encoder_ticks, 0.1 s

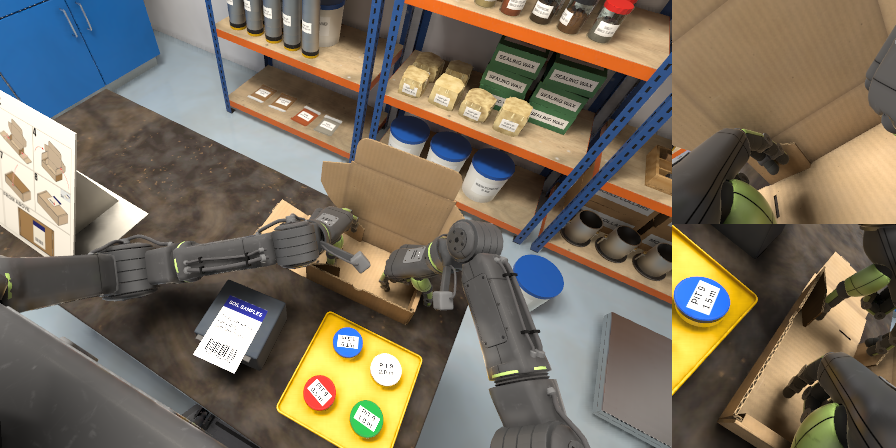R joints 49 40 -52 86 79 -82 -58, 476 -204 27, 1 -22 -98, -2 98 -22, 49, tips 15 1 125, 14 86 127, 6 44 65, -10 42 58, -22 41 53. L joints 35 5 -57 97 -7 -83 63, 508 -45 44, 19 -10 -98, -98 -5 -18, 79, tips 16 3 124, 24 -93 125, 6 -89 125, -10 -40 66, -21 -39 59. Torso joints 423. Base. Camera 100 -181 702, 55 21 -81, 45 -89 7
2602,2503,1459,3027,2948,1114,1388,49,15,1,125,14,86,127,6,44,65,-10,42,58,-22,41,53,2447,2102,1404,3147,1972,1100,2761,79,16,3,124,24,-93,125,6,-89,125,-10,-40,66,-21,-39,59,423,0,0,2048

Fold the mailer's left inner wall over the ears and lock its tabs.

2599,2499,1449,3022,2937,1114,1389,55,15,-1,125,15,94,126,6,43,69,-10,41,61,-21,41,55,2442,2104,1396,3145,1941,1117,2777,79,16,1,125,24,-93,125,7,-93,125,-10,-40,66,-21,-39,59,422,0,0,2048
